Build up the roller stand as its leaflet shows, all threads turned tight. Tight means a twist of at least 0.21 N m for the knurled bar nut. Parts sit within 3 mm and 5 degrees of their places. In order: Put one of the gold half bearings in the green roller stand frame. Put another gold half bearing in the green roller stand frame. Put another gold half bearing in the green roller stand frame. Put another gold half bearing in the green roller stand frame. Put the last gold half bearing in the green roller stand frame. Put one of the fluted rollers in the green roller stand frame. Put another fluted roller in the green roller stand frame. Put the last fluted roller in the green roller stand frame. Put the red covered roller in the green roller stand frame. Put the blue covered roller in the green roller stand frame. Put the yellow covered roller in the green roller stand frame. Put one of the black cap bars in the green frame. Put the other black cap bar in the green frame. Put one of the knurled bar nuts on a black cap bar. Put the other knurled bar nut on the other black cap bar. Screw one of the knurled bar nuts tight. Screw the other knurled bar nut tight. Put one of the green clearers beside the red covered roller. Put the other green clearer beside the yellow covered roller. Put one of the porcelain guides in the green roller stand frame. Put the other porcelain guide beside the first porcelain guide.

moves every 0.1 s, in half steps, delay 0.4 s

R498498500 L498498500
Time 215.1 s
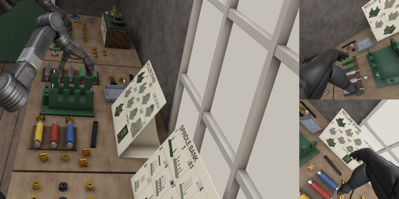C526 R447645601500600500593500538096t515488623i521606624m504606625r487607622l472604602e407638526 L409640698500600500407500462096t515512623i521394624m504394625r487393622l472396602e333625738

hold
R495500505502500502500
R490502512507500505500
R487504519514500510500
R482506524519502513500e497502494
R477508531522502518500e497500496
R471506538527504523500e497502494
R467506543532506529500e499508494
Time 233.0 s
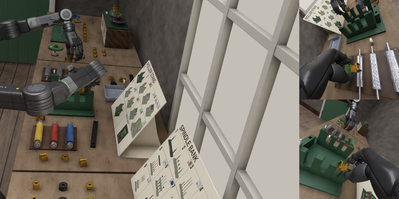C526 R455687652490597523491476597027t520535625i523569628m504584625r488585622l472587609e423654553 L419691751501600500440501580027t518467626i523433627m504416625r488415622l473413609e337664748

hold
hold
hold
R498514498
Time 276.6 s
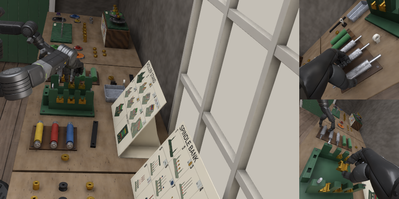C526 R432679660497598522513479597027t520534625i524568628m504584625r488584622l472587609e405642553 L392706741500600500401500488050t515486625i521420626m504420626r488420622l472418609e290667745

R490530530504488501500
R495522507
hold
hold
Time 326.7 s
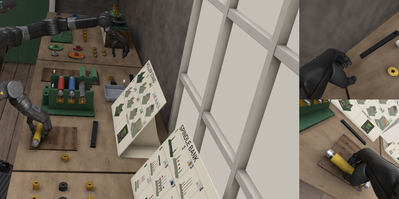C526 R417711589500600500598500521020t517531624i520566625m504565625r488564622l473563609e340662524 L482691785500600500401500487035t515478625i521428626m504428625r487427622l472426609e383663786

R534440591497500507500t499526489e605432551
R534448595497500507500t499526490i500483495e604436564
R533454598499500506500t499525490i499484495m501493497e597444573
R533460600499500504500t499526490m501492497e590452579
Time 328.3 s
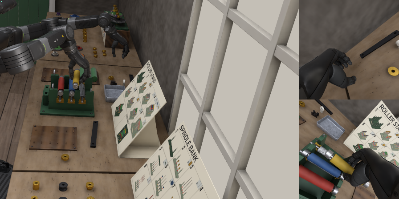C526 R442678660482598496596518521021t516530624i522566625m504565625r487564622l473563609e398630581 L482691785500600500401500487035t515478625i521428626m504428625r487427622l472426609e383663786

R498506498
hold
R498496498
hold
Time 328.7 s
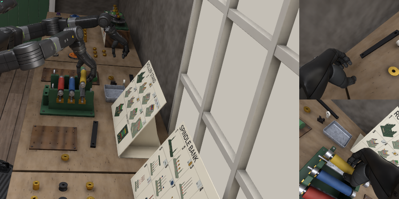C526 R447684673479598495595521521021t516530624i522566625m504565625r487564622l473563609e403633596 L483692785499600500401500487035t515478625i521428626m504428625r487427622l472426609e383663786

R497506496500496500500
R495518497500494500500
R495530497
R497534496
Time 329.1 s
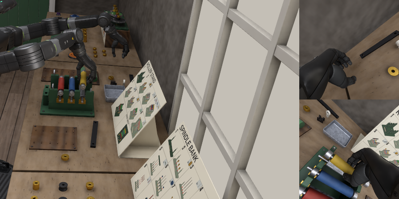C526 R447685673480598496596521521021t516530624i522566625m504565625r487564622l473563609e403634596 L482691785500600500401500487035t515478625i521428626m504428625r487427622l472426609e383663786

R498530498
R498520498
R498508498
hold
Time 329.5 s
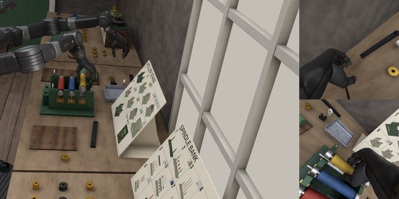C526 R447689673480598495595521524021t516530624i522566625m504565625r487564622l473563609e404636595 L482691785500600500401500487035t515478625i521428626m504428625r487427622l472426609e383663786

hold
hold
R498500498t499515496i499492498m500496499r500497499
Rt501500500i500500501m500499500r500499500
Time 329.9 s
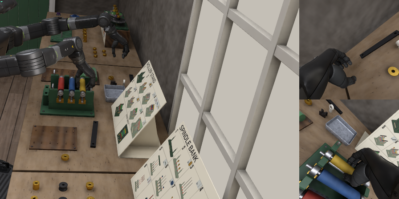C526 R447695673480598495595521523021t515530624i522565625m504565625r487564622l473563609e405639594 L482691785500600500401500487035t515478625i521428626m504428625r487427622l472426609e383663786

Rt500499500i500501500m500501500r500501500l500501500
Rt500499500i500502500m500502500r500502500l500502500
Rt500499500i500502500m500503500r500503500l500503500
Rt500498500i500503500m500503500r500503500l500504500
Rt500495500i500505500m500504500r500507500l500509500
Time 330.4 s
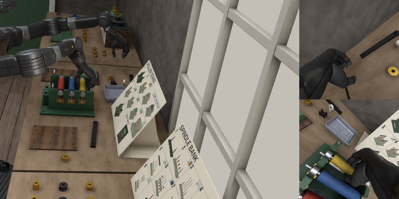C526 R447695673480598495595521523022t515528624i521566625m504565625r487564622l473563609e405639594 L482691785500600500401500487035t515478625i521428626m504428625r487427622l472426609e383663786

Ri500503500r500505499
Rm500502500
Rm500501500
R500490498m500501500
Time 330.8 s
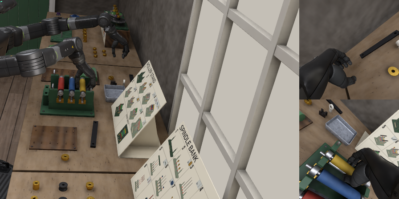C526 R447695673480598495595521523027t516526624i521569626m504568625r487568622l473566609e405639594 L482692785499600500401499487035t515478625i521428626m504428625r487427622l472426609e383663786

R502478498
R502464500e496484509
R500450500e491474508
R499442484502502498500
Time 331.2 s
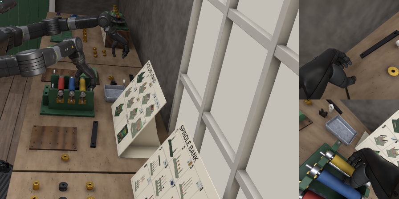C526 R447695673480598495595521523034t515522624i521572625m504571625r487572621l473574609e405639594 L482691785500600500401500487035t515478625i521428626m504428625r487427622l472426609e383663786

R504442456503506493500
R509452427502508489500
R513468406502510487500
R513486396504512487500e472496418
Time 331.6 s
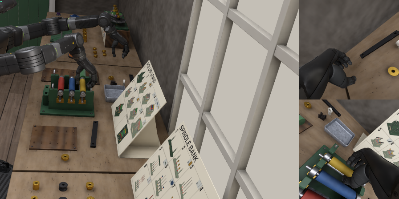C526 R448689673480598495595521523035t515522624i521572625m504572625r487573621l473574609e404636595 L482691785500600500401500487035t515478625i521428626m504428625r487427622l472426609e383663786

R514502393504512487500e467502415
R513520400502510487500
R512540412500510488500
R508550435500510488500
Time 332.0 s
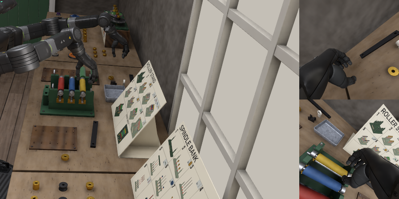C526 R450679660486599498597514519035t515522624i521572625m504572625r487573621l473574609e400632584 L482691785500600500401500487035t515478625i521428626m504428625r487427622l472426609e383663786

R503550463500508492500
R499534484501504494500
R497514494
hold
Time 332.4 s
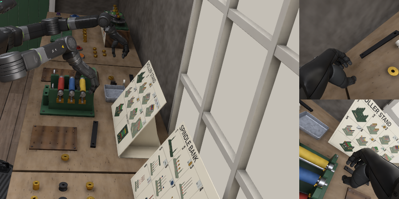C526 R453683640495600500599505511035t515522624i521572625m504572625r487573621l473574609e394635566 L482691785500600500401500487035t515478625i521428626m504428625r487427622l472426609e383663786

hold
hold
hold
Rt499496501i500505501m500502500r500499500
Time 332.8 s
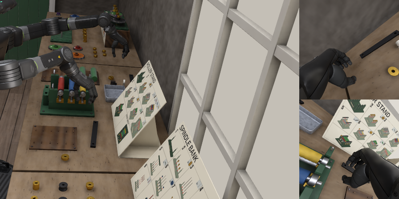C526 R454691635500600501600500507035t515522624i521572625m504572625r487573621l473574609e393639562 L482691785500600500401500487035t515478625i521428626m504428625r487427622l472426609e383663786

R498498498t499486502i501516502m500511502r501488495l501495499
Rt500475501i502525501m501522502r502471476l504478490
Rt500472498i502524498m502528500r502470456l507465469
Rt500480497i501517497m502523498r502484458l504474458
Rr501496475l502489467
Rl500499484
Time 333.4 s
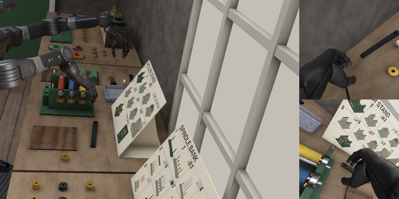C526 R454691635500600500600500507054t515513626i522583628m504579627r488564618l473570609e393639562 L482691785500600500401500487035t515478625i521428626m504428625r487427622l472426609e383663786

Rr500500498
Rr500500498l501500498
Rr500500498l501500498 Lt500504500i500495501m500498500r501502500
Rr500500498 Lt500514502i501484502m501490502r501514493l501506499
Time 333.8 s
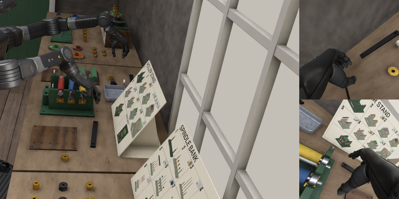C526 R454691635500600500600500507096t515489623i523603625m506606626r490540571l479538565e393639562 L482691785500600500401500487035t515478625i521428626m504428625r487427622l472426609e383663786

Rr500500498 Lt500525501i502477501m502478502r502529475l505523490
Rl500500499 Lt500528498i502474497m502472500r502530456l507533472
Lt500520497i502482497m502477498r502515459l505527459
Rr500501499l500501499 Lr501504476l502510464
Ll500501483
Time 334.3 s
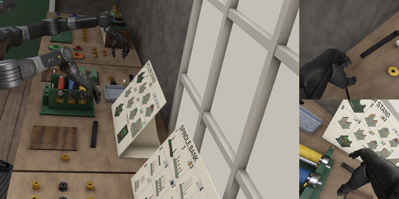C526 R454691635500600500600500507096t515488623i523603625m506607625r490539568l479538561e393639562 L482691785500600500401500487046t515483625i521421627m504424626r488432620l473427609e383663786

Lr500500498
Lr500499495l500500497
hold
Lr500500498
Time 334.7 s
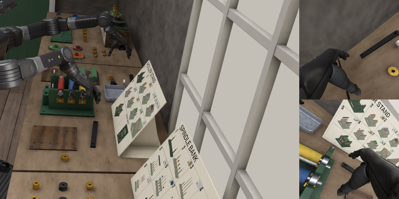C526 R454691635500600500600500507096t515488623i523603625m506607625r490540567l479538560e393639562 L482691785500600500401500487096t515511623i524395624m506395626r490460572l479462567e383663786

Lr500500499
hold
hold
R507504484t500506501i500499500m500498500 L511502482t500494502i500502501m500502500
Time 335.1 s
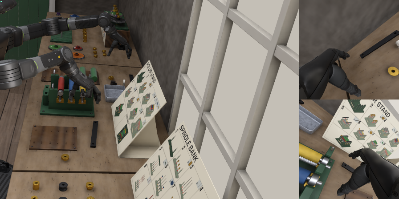C526 R454691635500600500600500507096t515488623i523603625m506607625r490540567l479539560e393639562 L482691785500600500401500487096t515512623i524396625m506394625r490460567l479461560e383663786

R520510466t500512501i500494500m500493500 L527508462t500488502i500507501m500507500
R534520445t500515501i501490500m500488500 L545516438t500485501i500511500m500512500
R542526431t500513500i501492499m500488500e489520476 L557522424t500489500i500511500m500512500
R545532426500502500500t500513500i500491499m500488500 L562528417t500492499i500510499m500512500
R545534426t500514500i500488500m500488500 L562532417t500490500i500511500m500512500
R541544429t500514500i500487500m500488500 L560540421t500486500i500511500m500512500
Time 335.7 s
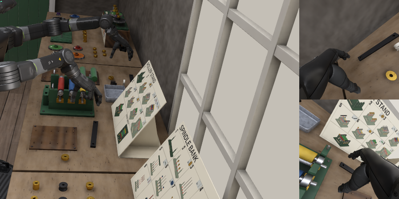C526 R457693631500600500600500507088t515497624i523598626m506602625r490540567l479539560e392641560 L486693780499600500401499487088t515504625i524402626m506399625r490460566l479461560e386664784

R535546438t500505500i500488500m500488500 L554542429500500498500t500488500i500512500m500512500
R521544461t500502500i500495500m500489500 L533544451t500499500i500503500m500505500
R509536482t500502500i500495500m500495500 L516540475t501490498i500506499m500506498r500500499l500499499
R499520496498500500500i500496500m500496500 L503522493t500501500i500502500m500502500r500499500l500499500
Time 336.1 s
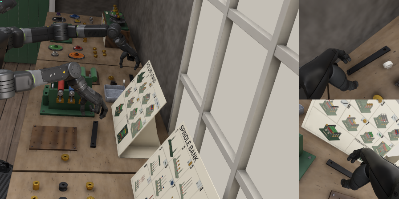C526 R467700616500600500600500506056t515514624i524584625m506585625r490540567l479539560e390646555 L500700763499600500401499487060t515490625i524416625m506415625r490460566l479461560e398665773

Rt500499500i500499500m500499500 Lt500497500i500504500m500504500r500500501
R498498500t501507499i500497500m500495499r500500498l500500499 Lt500490498i499506499m500505499r500500499l500500499
Rt500502500i500499500m500499500r500500499l500500499 Lt502472492i499513497m500513496r500500497l500500497
R498500498t501505499i500497499m500497499 L498500498t500498500i500501500m500501500r499500500l501500500
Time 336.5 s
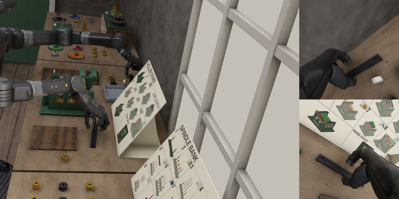C526 R471709609500600500600500506040t515519624i524575625m506574625r490540567l479539560e389652552 L507709755500600500401500487040t516479624i524425625m506425624r490460566l479461559e405669765

R498512498502500498500t500498500i500501500m500502500l500500501e502502502 L500512500t499511503i501495502m500496502r500500501
R498524498i500501500 L500524502i501493502r500500502l500500502
R498526498 L498528502e502506498
R498522500 L498522500t500502500
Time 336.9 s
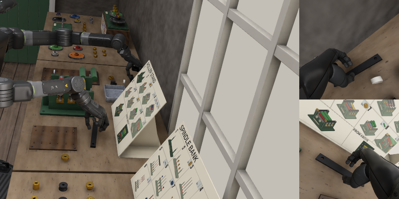C526 R471710609499600500600501506034t515523624i524572625m506571625r490540566l479539559e390652552 L507709755500600500401500487013t516463620i523435623m506434623r490460564l478460558e405669765

R498512498 L498510498
hold
hold
L498502498
